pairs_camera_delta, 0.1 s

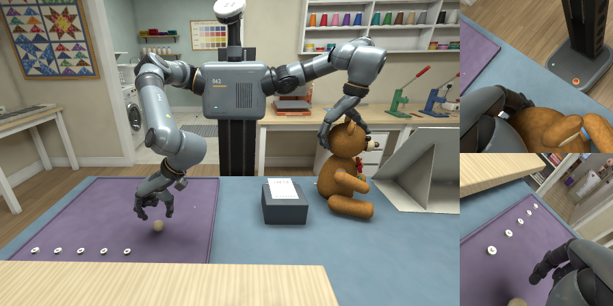R -201 165 611, 1 87 49, -100 1 2, 29, tips 17 15 123, 26 77 125, 6 44 75, -13 40 67. L 359 -49 696, 43 85 29, 85 -29 -44, 96, tips 17 14 121, 29 -104 123, 6 -107 124, -17 -98 121. Base. Camera 469, -2 -91 -42

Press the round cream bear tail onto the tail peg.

R: position x=-4 y=+19 z=+15 rotation rx=-0.7 ry=+0.0 rz=-0.1 grip=+1 thumb thumb_x=+0 thumb_y=+0 thumb_z=+0 index index_x=+1 index_y=+0 index_z=+0 middle middle_x=+0 middle_y=+0 middle_z=+0 ring ring_x=+0 ring_y=+0 ring_z=+0 | L: position x=+0 y=-1 z=+0 rotation rx=-0.1 ry=+0.1 rz=-0.1 grip=-8 thumb thumb_x=+1 thumb_y=-47 thumb_z=+1 index index_x=-4 index_y=+41 index_z=+2 middle middle_x=+0 middle_y=+26 middle_z=+0 ring ring_x=+1 ring_y=+9 ring_z=+1 | base forward=+0 left=+0 turn_left=+0.0
